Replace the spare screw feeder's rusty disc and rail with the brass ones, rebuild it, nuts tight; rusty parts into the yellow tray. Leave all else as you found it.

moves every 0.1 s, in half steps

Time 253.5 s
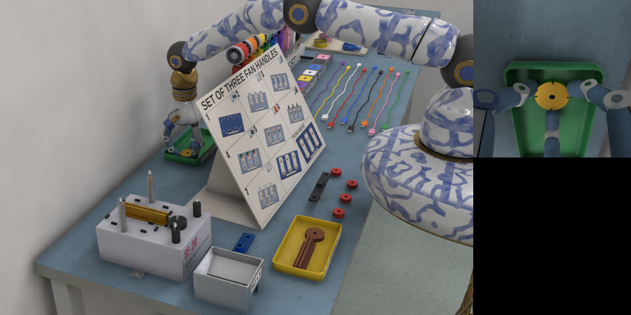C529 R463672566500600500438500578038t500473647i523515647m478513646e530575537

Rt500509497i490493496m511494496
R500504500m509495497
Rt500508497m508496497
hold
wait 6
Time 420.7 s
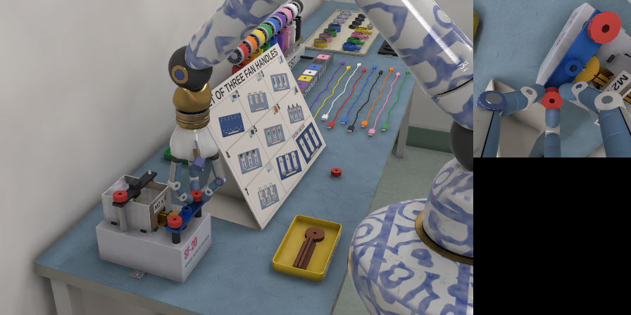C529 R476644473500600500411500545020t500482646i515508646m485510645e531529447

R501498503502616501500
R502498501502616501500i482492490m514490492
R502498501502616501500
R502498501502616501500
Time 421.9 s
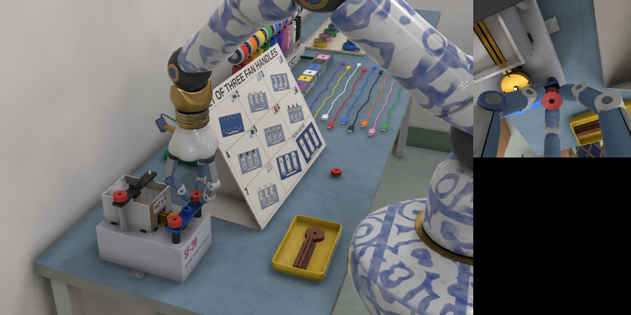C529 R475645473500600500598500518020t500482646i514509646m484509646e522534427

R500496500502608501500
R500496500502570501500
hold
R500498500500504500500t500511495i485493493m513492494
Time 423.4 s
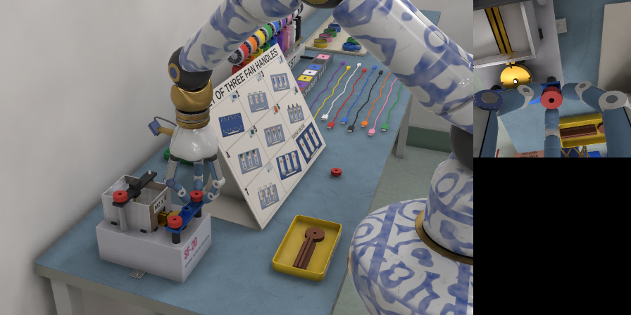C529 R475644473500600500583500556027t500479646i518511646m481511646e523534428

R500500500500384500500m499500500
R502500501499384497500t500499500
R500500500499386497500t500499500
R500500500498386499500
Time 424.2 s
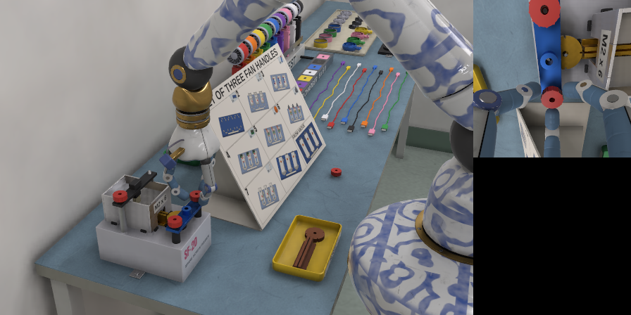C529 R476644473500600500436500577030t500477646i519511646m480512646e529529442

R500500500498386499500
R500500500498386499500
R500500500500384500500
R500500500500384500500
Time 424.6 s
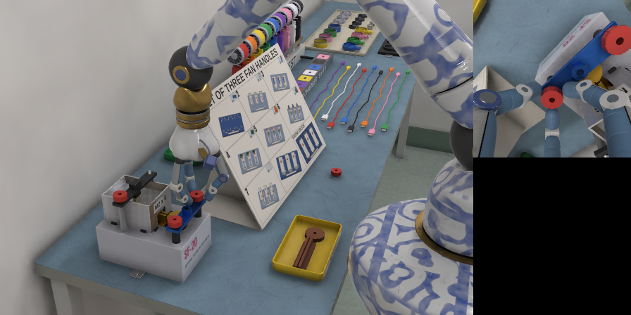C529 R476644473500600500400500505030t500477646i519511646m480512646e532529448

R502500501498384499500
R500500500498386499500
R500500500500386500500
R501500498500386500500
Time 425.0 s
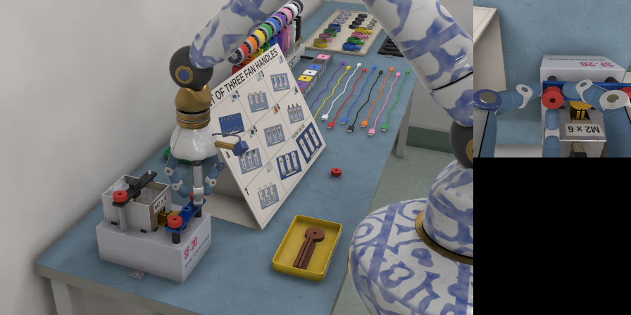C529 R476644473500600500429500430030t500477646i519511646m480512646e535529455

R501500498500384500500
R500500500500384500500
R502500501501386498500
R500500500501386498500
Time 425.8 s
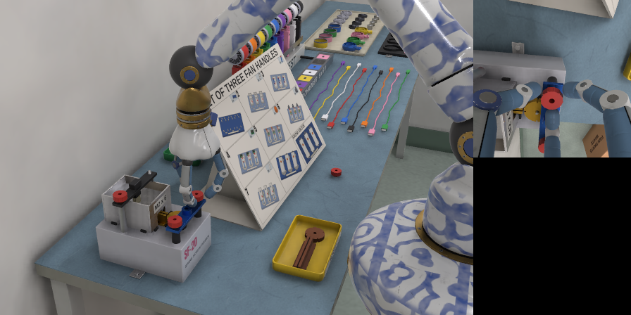C529 R476644473500600501572500431030t500477646i519511646m480512646e540533468

R500500500500472500500
hold
hold
Rt500502500i499499500m501499500
R500500500500502500500t500504500i497498500m503498500
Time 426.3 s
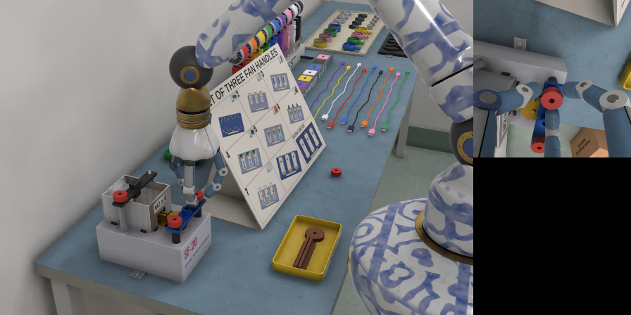C529 R476644473500600500576500435029t500478646i519511646m480512646e540533469

hold
Rt500504500i496498500m503498500
Rt500504500i496498500m503498500
R500500500500508500500t500499500i500501500m501499500
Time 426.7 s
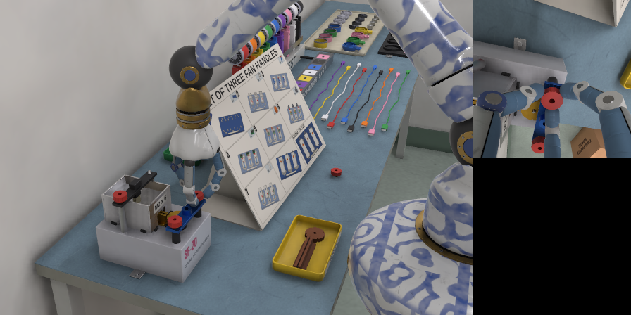C529 R476644473500600500576500435023t500481647i516509647m483510647e540533469

R500500500500546500500t500504498i494497497m506496497
R500500500500588500500t500510495i488493493m512493493
R500500500500610500500t500513494i485491491m515491491
R500498500500614500500t500513494i484491491m516490491
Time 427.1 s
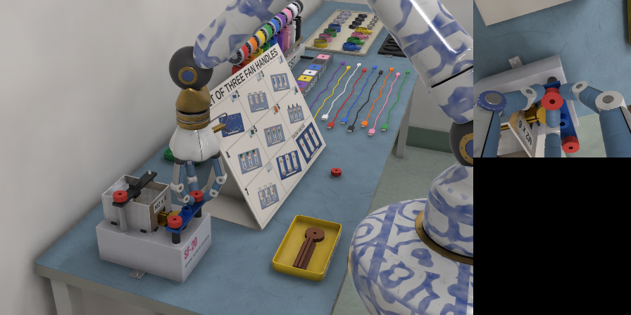C529 R476645473500600500524500403020t500482646i516508645m485510645e538532465

R500498500502616501500
R500498500502616501500m514489492
R500498500500616500500
R500498500500614500500
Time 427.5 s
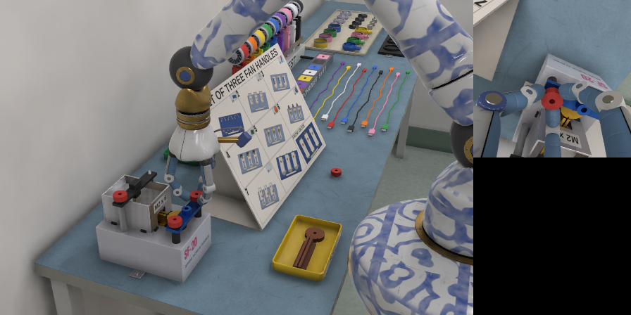C529 R476645473500600500444500417020t500482646i516508645m485510645e536530458

R500498500500614500500
R500498500502616501500
R499498502502616501500
R499498502502616501500
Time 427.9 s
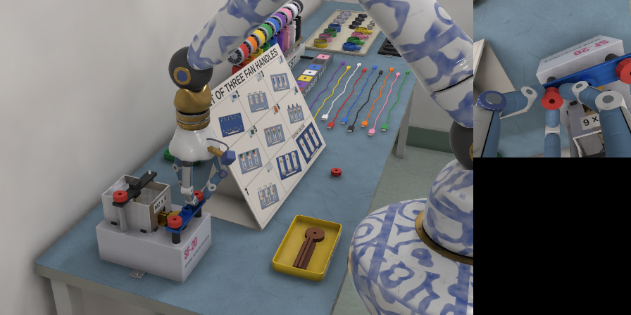C529 R476645473500600500401500485020t500482646i516508645m485510645e533529451

R501498503500614500500
R502498501500614500500
R502498501502616501500
R502498501502616501500t500513494i483493491
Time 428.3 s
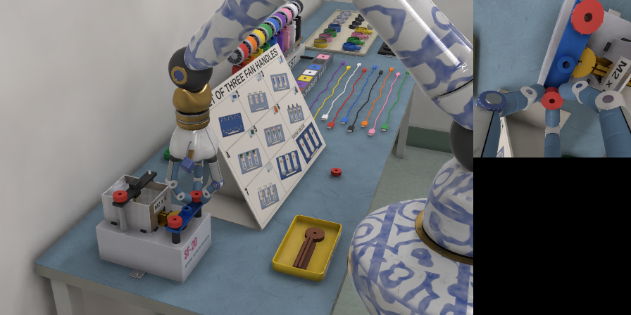C529 R476645473500600500423500563020t500482646i516508646m485510645e530529445

R502498501502616501500
R501498503502616501500
R502498501502616501500
R502498501502614501500
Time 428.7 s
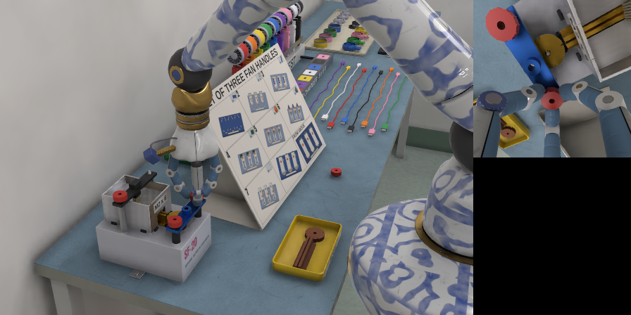C529 R475645473500600500484500599020t500482646i515508645m485509646e527530438

R502498501502614501500
R502498501502616501500
R502498501502616501500
R502498501502614501500
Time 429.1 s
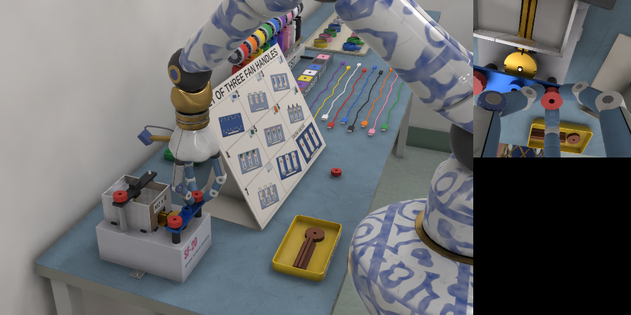C529 R475645473500600500570500571020t500482646i515508645m484509646e524532431

R500496500502614501500
R500498500502616501500
R500498500502616501500
R500496500502608501500i485491492m515489491
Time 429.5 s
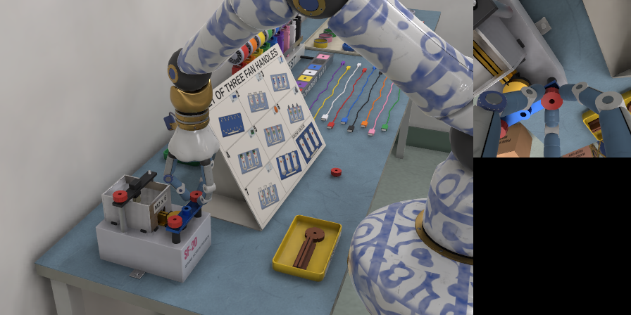C529 R475645473500600500600500497020t500482646i515509645m484509646e521536425

R500496500502570501500
hold
Rt500511495i487493493m512491493
Rt500509496i490494495m510492495
hold
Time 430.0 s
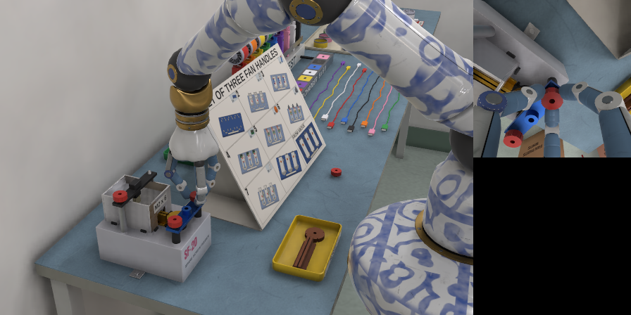C529 R475645473500600500597500476020t500482646i515509646m484509646e519537422

hold
Rm510492494
R500496500
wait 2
Rt500504498i495497497m505496497
Rt500499500i499500500m501500500
Ri501500500m499500500
R500496500500492500500t500499500i501501500m499501500
R500498500500452500500t500498500i502501500m498501500
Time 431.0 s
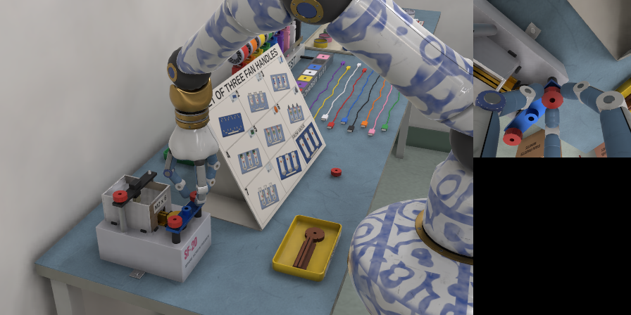C529 R475644473500600501598500482024t500480646i517510647m482511647e520537422

R500500500498408499500t500498500
R502500501498384499500
R500500500498378499500t500499500i501500500
R501500498498378499500t500499500i501501500
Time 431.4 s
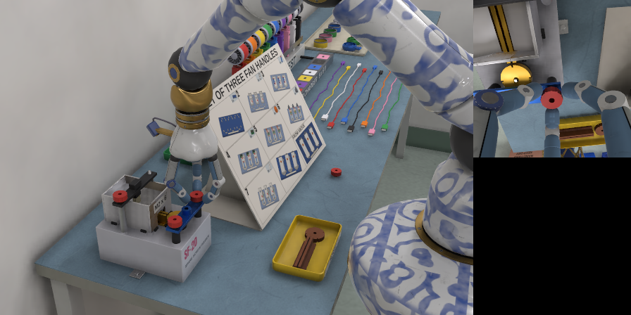C529 R475645473500600500580500560028t500479646i518511647m481511647e523533429

R500500500498378499500t500499500
R502500501498378499500t500499500i501501500m499500500
R502498501500378500500t500499500
R500500500500380500500i501500500
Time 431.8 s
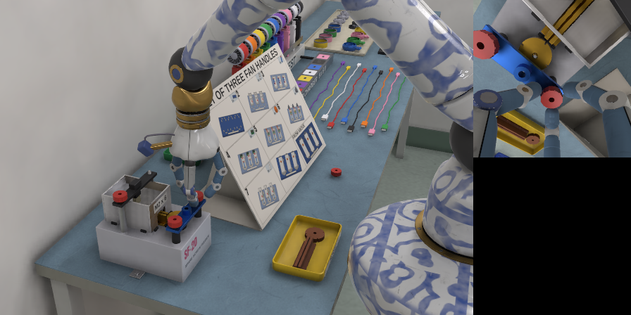C529 R475644473499600500505500600030t500477646i519512647m480511647e526530436

R500500500499380497500
R500500500499378497500e511496526
R500500500498378499500
R501500498498378499500
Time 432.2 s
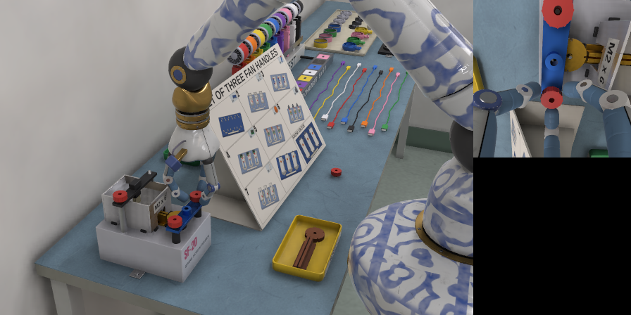C529 R475645473500600500427500568030t500477646i520511647m480511647e529529442

R502500501498378499500
R500498500498380499500
R500498500500380500500
R500500500500378500500
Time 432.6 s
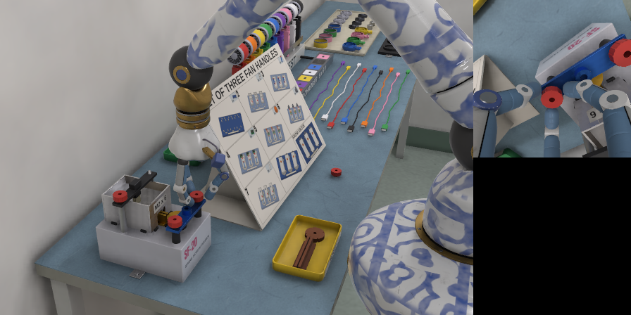C529 R476644473500600500400500499030t500477646i520511647m480511647e532529449

R500500500498378499500
R500500500499378497500
R500500500500378500500
R500500500500380500500
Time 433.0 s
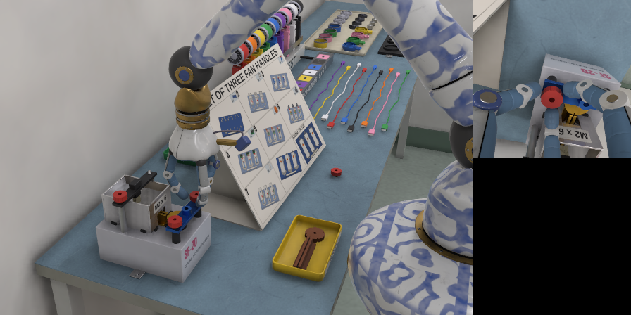C529 R476644473500600500446500416030t500477646i520511647m480511647e535529456

R502500501500380500500
R500500500498378499500
R501500498498386499500
R500500500500428500500
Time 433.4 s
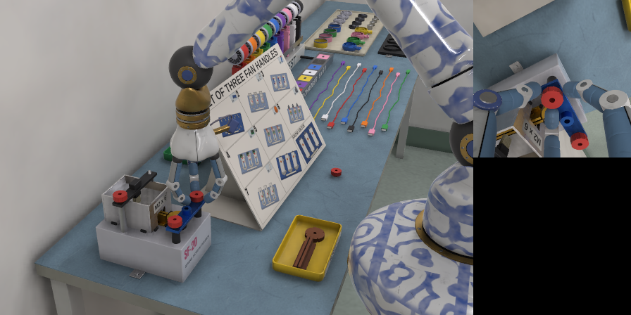C529 R476644473500600500525500403030t500477646i520511647m480511647e538531464

R500500500500472500500
hold
hold
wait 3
R500502500
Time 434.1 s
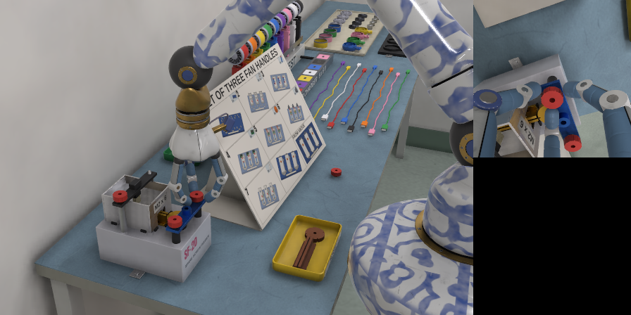C529 R476645473500600500530500405030t500477646i520511647m480511647e538532465

hold
hold
hold
R502498501t500505500i495497500m505498500
R503498499
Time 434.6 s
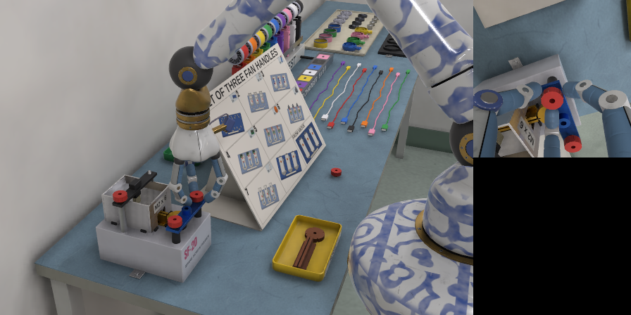C529 R476645473500600500530500405026t500479646i518510647m482511647e538532465

Rm505497500
Rt500499500i495497500
Rt500504498i495497497m506497497
R500500500500508500500t500511495i487493493m514493493
R500500500500546500500t500518492i480489487m521489487
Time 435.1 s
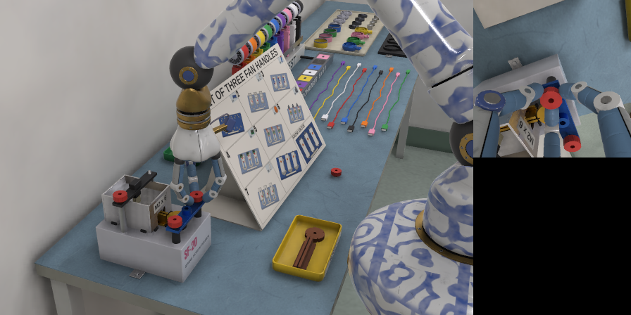C529 R476645473500600500528500404021t500481646i515508647m484509647e538531464

R500498500502586501500t500518491i479488486m521488486
R500498500502608501500m521487487
R500498500500612500500t500516492i479489487m520487487
R500498500500614500500
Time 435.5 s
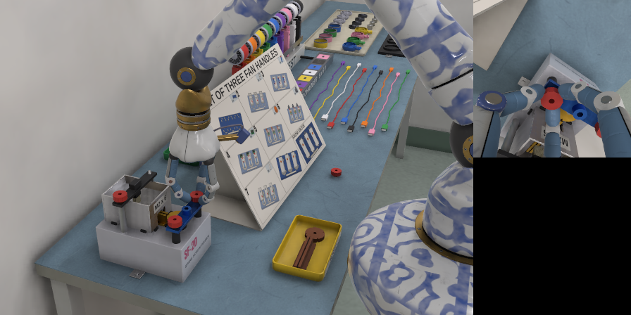C529 R476645473500600500460500408019t500482646i515508646m485510646e536530459

R500498500500614500500
R500498500502614501500
R502498501502614501500
R502498501500614500500
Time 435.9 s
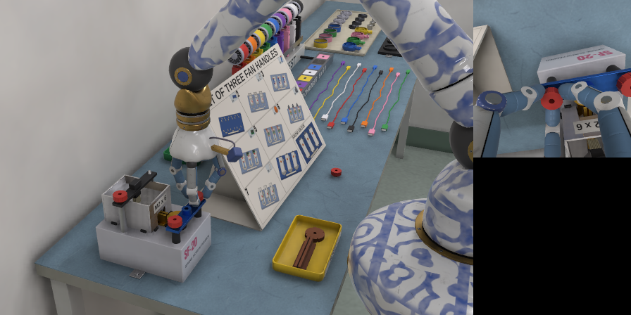C529 R476645473500600500406500467019t500482646i515508646m485509646e533529452

R500500500500614500500
R502500501500614500500
R502498501502612501500
R502498501502614501500m520486487
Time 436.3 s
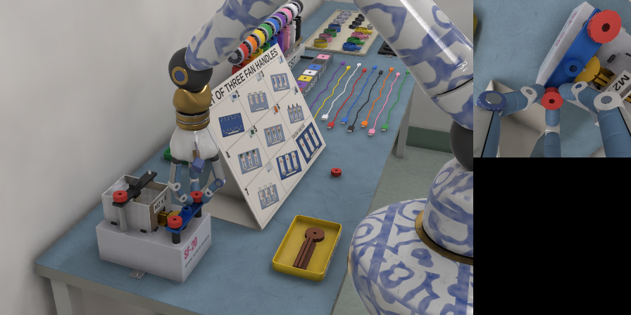C529 R475645473500600500411500546019t500482646i515508646m485510646e530529446

R502498501502614501500
R500500500502614501500
R500500500502610501500
R502498501502592501500
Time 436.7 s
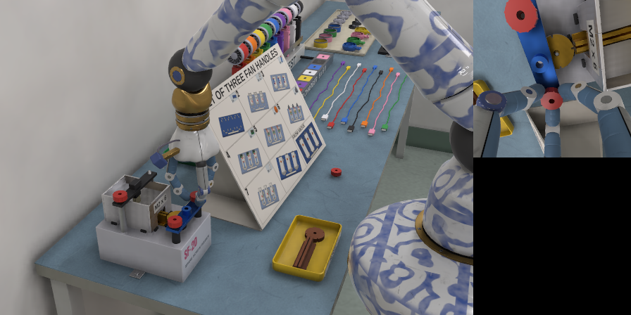C529 R475645473500600500473500596019t500482646i515508646m485510646e527530439

R502498501500572500500
R500498500500562500500i478491487m518485487
R500498500502560501500
R500498500502560501500
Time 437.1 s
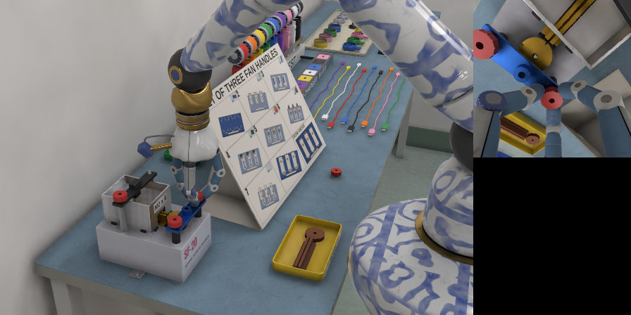C529 R476645473500600500521500598019t500482646i516507646m486510646e526531435

R500498500502560501500i476492487m517483488
R500498500500560500500
R500500500500558500500
R501500498500546500500i476496488m516480487
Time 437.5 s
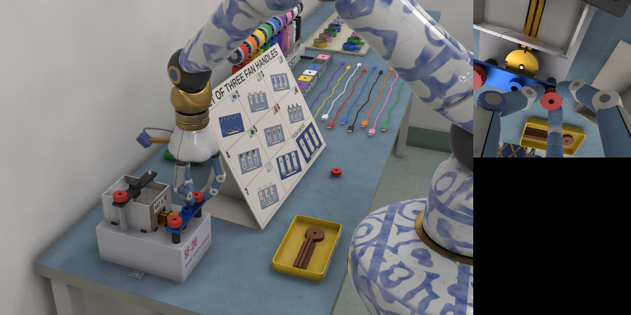C529 R475645473500600500559500581019t500482646i516503646m487513646e524532432

R501498498502530501500i476498488m515477487
R501498498502522501500i475500488m514476487
R501498498500520500500i475501488m513475487
R501498498500520500500
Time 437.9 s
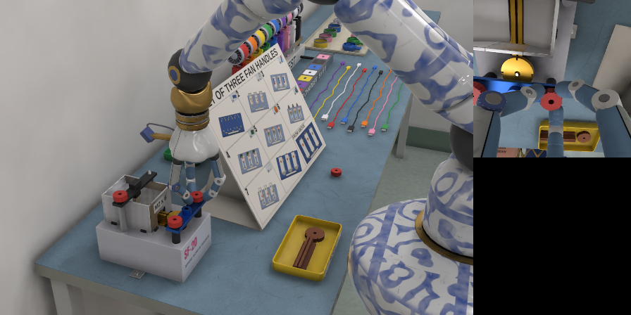C529 R475645473500600500573500568019t500482646i516504646m487513646e523533430

R501498498500520500500t501517492i475501488m513474486
R502498496500520500500
R502500496500520500500i478497488m512473485
R500500500500500500500t501517491i480493489m513474486
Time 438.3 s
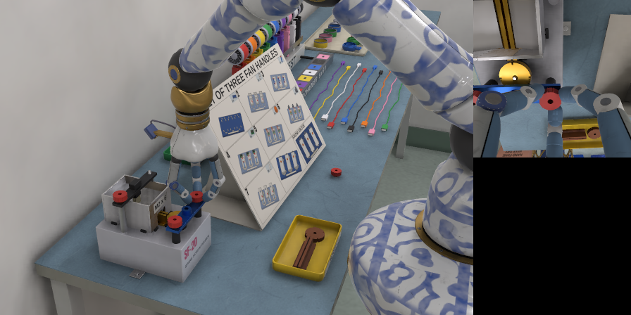C529 R475645473500600500582500557019t500481646i512510646m487512646e523533429

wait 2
Rt501518491i483493490
hold
Ri484493491m515477486
Rt500509496i492497496m509491495
Rt500499500i499500500m500500501
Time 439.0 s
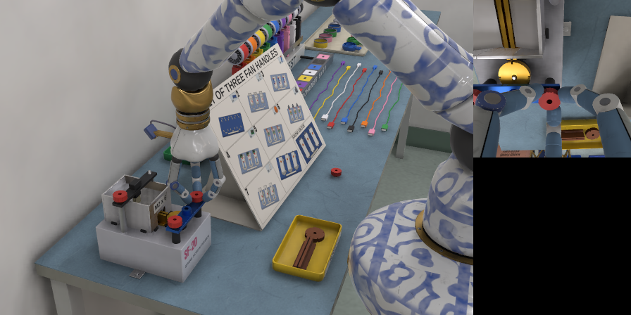C529 R475645474500600500580500560019t500480647i512509646m486511646e523533430

Ri501501500m499500500
Rt500498500m498500500
R501490498t500498500i501501499m497499499
R501476498t500497500i502502500m496500500
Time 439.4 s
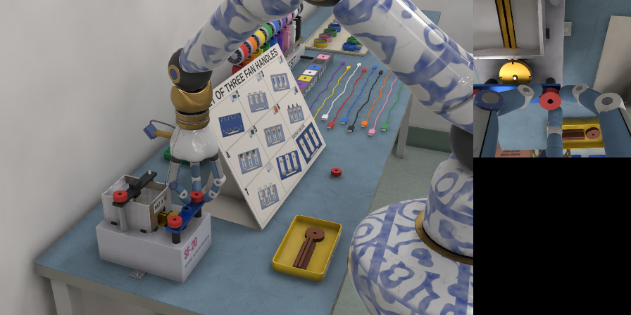C529 R475644473500600500580500560024t500478647i514511646m484513647e523533430

R504460502498494499500t500497500i503502499m496500499
R509450505498484499500i504502500m497501500
R523448512500476500500i505501501m498500500
R538452518500472500500
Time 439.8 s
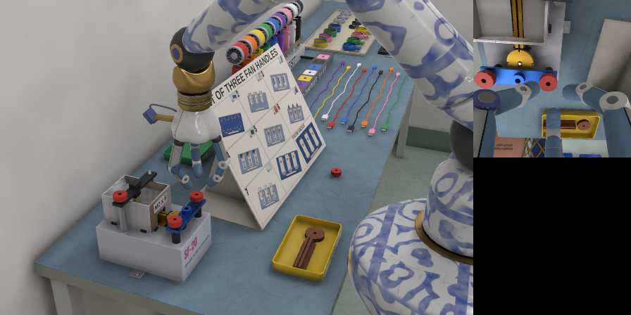C529 R478635474500600500574500567031t500475647i518513646m480513647e528528430

R557462529500468500500i503500501m499499500
R573474537499462497500
R586484542499458497500
R594490544498454499500i501500500m499500500
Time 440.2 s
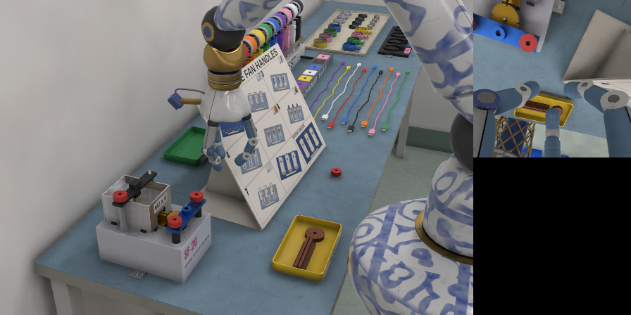C529 R492629481500600500554500584033t500475647i520513647m479512647e538520434

R600496547498452499500
R601498550499452497500
R598500555501452498500
R593500559501452498500
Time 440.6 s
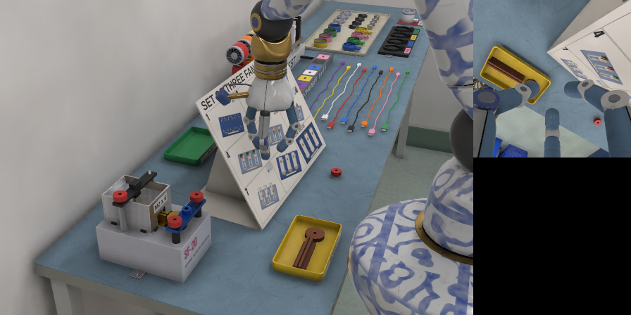C529 R512629492500600500522500598033t500475647i521513647m479513647e549515441

R589500566499452497500
R583500574499452497500
R577500580498452499500
R573500584500452500500
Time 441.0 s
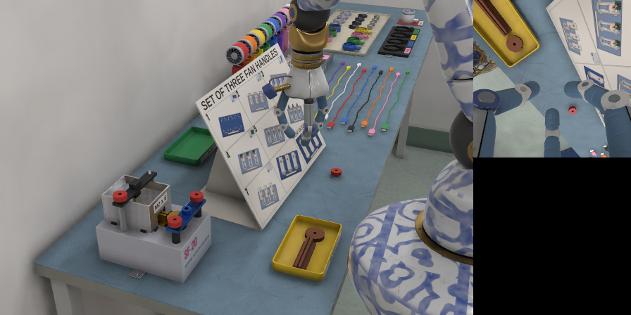C529 R530629507500600500487500599033t500475647i521513647m479513647e555515450

R568500589500452500500
R563500590501452498500
R556504587501456498500
R550508577500460500500
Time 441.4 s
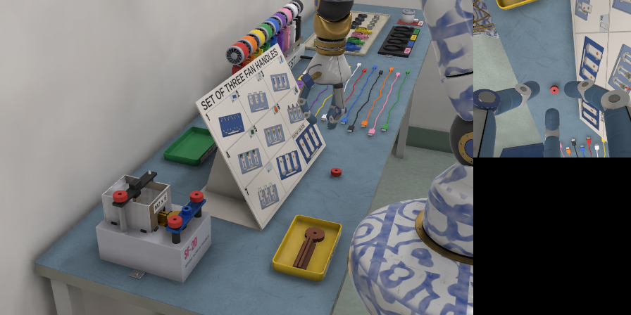C529 R542629523500600500459500591033t500475647i521513647m479513647e557519462

R544518567500464500500
R539528559501466498500
R533542549501468498500
R526552541502468501500
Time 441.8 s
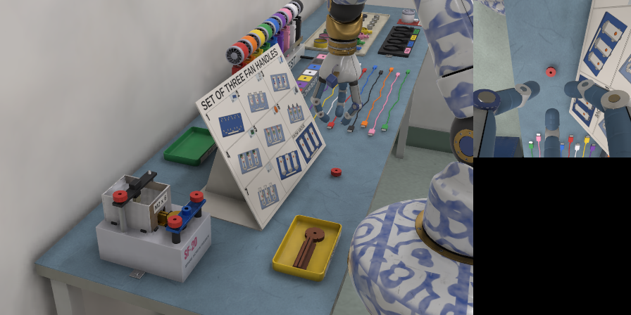C529 R551635538501600499435501576033t500475647i521513647m479513647e559525473

R519564528502468501500
R515572519500466500500
R508586511500462500500e497544544
R504598505502458501500
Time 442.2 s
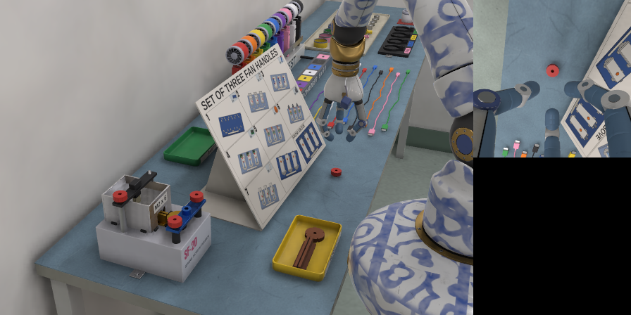C529 R554650543500600499418501557033t500475647i521513647m479513647e560534483

R500594500502460501500
R500578500500466500500
R498550499500476500500
R501522498
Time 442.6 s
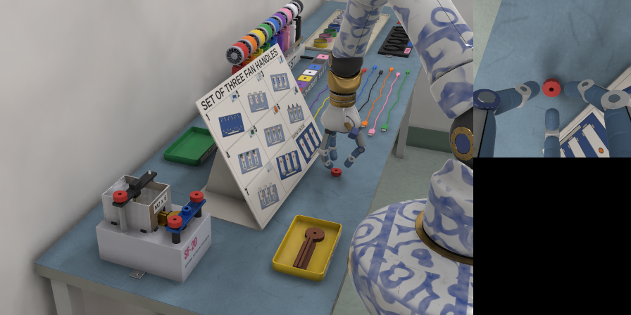C529 R554666543500600499406501535033t500475647i521513647m479513647e560543491

R501504498
hold
hold
R500506500
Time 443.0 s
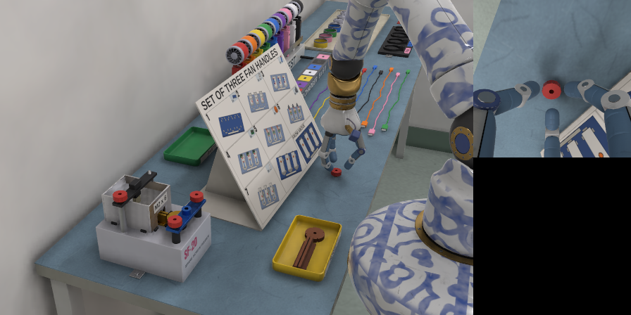C529 R554667543500600500406500534033t500475647i521513647m479513647e560543491

R499518502
R499526502
R499526502
R500518500
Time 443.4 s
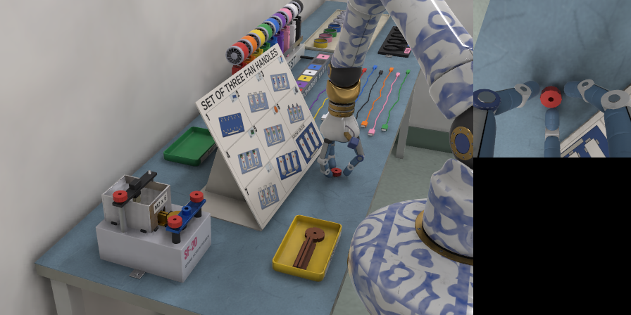C529 R554671543500600500406500534033t500475647i521513647m479513647e560546493

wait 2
Rt500501500i500499500m501499500
Rt500505500i496497500m504497500
hold
Rt500505500i495497500m505497500
